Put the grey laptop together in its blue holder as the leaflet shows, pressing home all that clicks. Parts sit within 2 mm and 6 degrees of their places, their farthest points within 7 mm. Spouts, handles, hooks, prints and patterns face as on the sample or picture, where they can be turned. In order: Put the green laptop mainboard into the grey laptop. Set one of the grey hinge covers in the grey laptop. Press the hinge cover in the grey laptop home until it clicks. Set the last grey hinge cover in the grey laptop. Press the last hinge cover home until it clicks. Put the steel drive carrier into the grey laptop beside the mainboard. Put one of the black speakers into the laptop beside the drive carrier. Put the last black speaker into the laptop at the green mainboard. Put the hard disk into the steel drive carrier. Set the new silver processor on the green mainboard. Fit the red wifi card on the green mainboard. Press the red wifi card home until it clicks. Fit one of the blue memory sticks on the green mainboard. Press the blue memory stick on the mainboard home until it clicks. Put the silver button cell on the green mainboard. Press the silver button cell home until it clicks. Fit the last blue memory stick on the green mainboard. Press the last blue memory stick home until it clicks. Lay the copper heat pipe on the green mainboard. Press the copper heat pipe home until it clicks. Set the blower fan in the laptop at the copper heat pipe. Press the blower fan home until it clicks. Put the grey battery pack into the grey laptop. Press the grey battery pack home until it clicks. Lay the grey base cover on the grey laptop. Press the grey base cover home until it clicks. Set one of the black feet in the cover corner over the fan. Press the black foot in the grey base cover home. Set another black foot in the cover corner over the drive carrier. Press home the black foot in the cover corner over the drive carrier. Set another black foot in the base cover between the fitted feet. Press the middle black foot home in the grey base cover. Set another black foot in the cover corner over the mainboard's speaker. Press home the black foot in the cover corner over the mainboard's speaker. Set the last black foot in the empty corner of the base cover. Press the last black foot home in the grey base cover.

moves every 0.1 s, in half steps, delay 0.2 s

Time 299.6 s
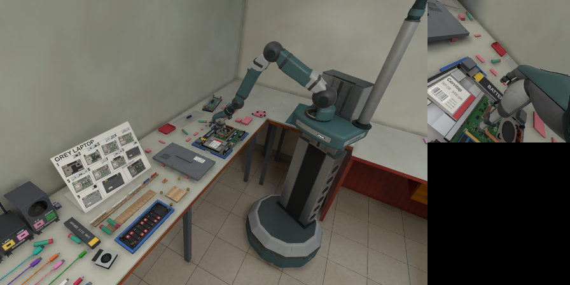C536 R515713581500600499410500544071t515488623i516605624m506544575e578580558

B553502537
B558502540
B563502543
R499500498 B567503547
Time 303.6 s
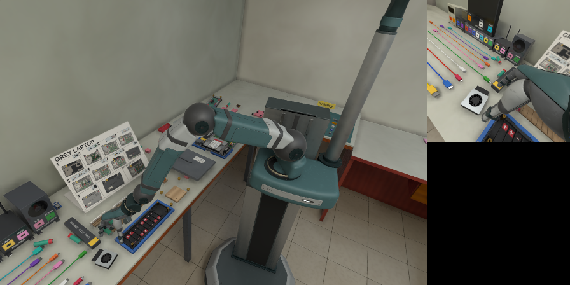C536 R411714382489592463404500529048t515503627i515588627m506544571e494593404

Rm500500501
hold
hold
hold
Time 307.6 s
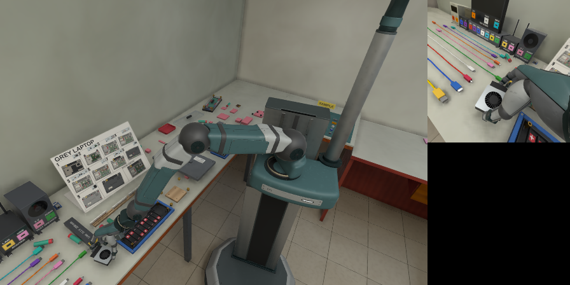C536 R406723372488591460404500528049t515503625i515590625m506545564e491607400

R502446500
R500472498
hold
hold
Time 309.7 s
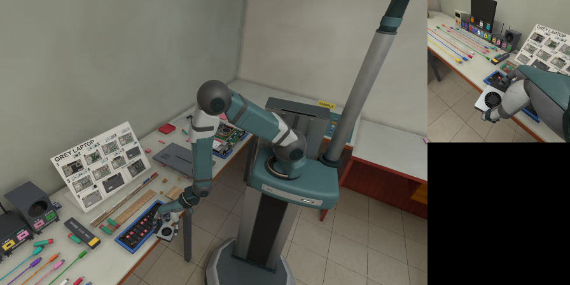C536 R464709388487591460405500530049t516503625i515589626m506545562e503575404

hold
hold
B500500499
Rt499513500 B501500495
B501500488
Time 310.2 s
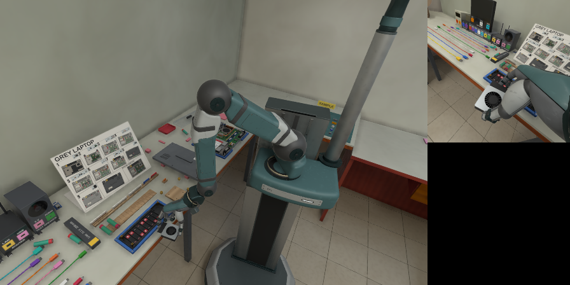C536 R467709389487591460405500530049t516503625i515590626m506545562e504574404

B502500481
B502500475
R498500502 B503500469
B504500463
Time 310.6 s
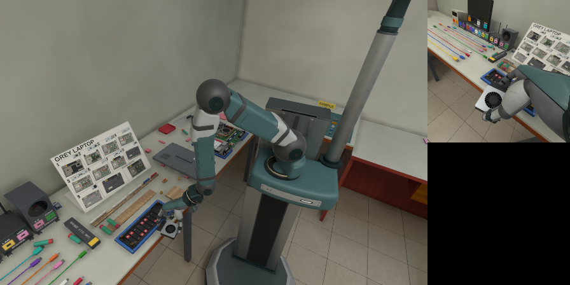C536 R465709392486591461406500533049t515503625i515590626m506545562e503574406

B505500457
B505500452
B505500447
B506500442
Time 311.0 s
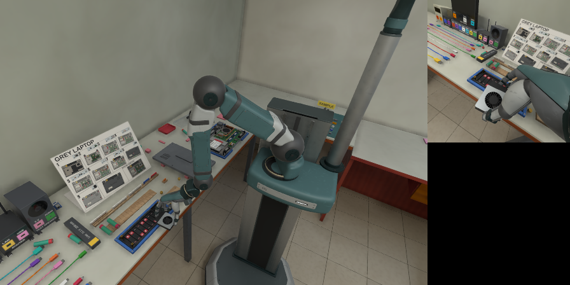C536 R461709402482591463410500543049t515503625i515590626m506545562e500574413

B506500438
R500500500 B507500433
R501500502500502500500 B507500429
B508499425
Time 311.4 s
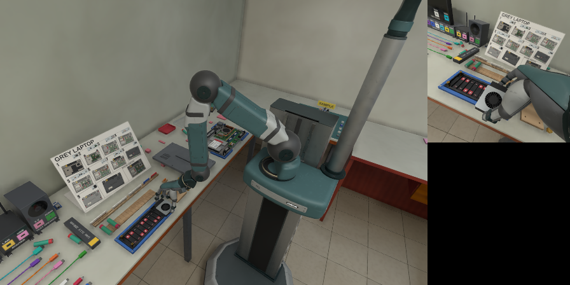C536 R457709420476591466418500557049t515503625i515590626m506545562e497574424

B508499422
R500500500500500500500 B509499420
B509499417
B509499415
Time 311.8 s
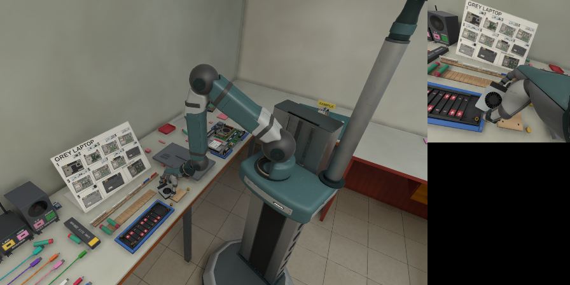C536 R456709444469591472433500574049t515503625i515590626m506545562e495575439

B508499414
B509499413
B509499412
B509499412
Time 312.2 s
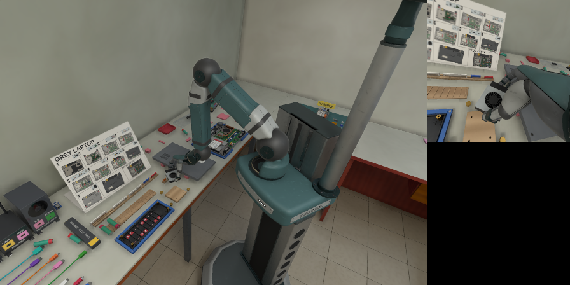C536 R461709471463591481453500588049t515503625i515590626m506545562e498575456

B509499413
B509499414
B509499415
B508499416
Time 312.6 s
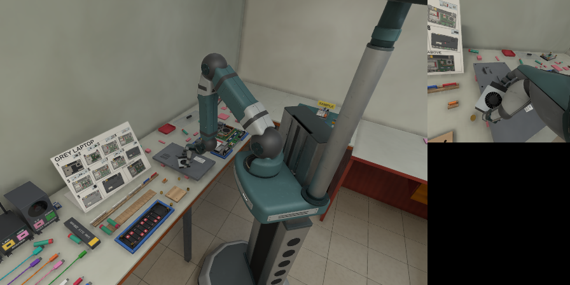C536 R473709496459591491478500597049t515503625i515590626m506545562e505575472

B508499420
B508499422
B508499425
B507499428
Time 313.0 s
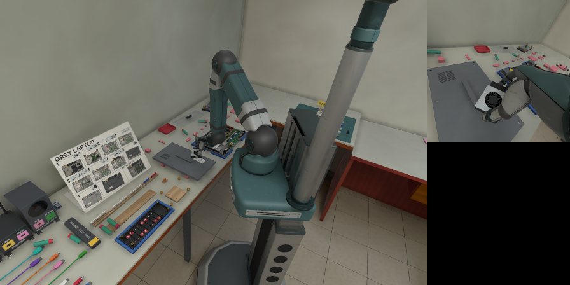C536 R490709517458591501502500600049t515503625i515590626m506545562e515575486

B507499432
B507499436
B506499441
R498500500 B505499446
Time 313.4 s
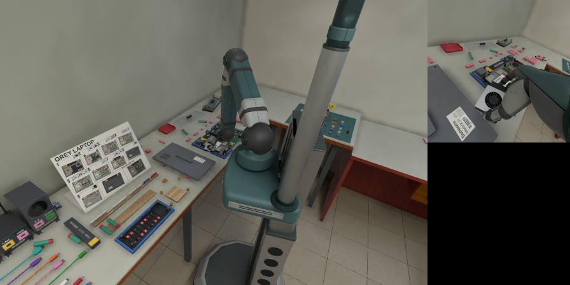C536 R509709531459591510524500597049t515503625i515590626m506545562e527575495

B505499451
B504500456
B504500462
B503500468
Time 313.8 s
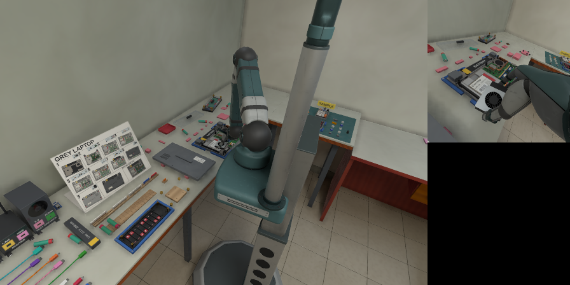C536 R525709539461591517539500592049t515503625i515590626m506545562e537575500

B503500473
B502500479
R499500498 B501500485
R497500499 B500500492
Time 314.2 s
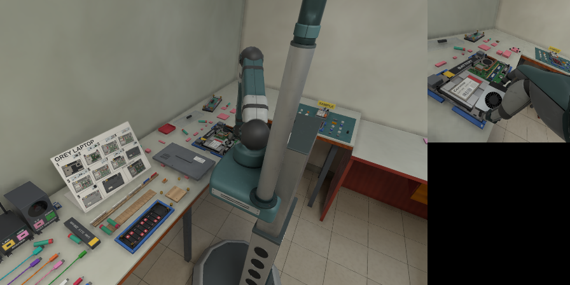C536 R535709542463591520548500588049t515503625i515590626m506545562e543575503

hold
hold
hold
R499500524
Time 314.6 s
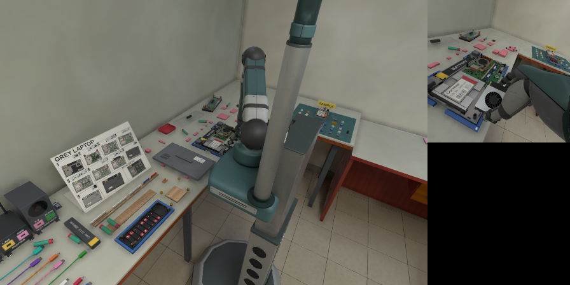C536 R538709543464591521551500586049t515503625i515590626m506545562e545575503

R498500550498500501500
R499500578
R499500595
R498498604499502503500
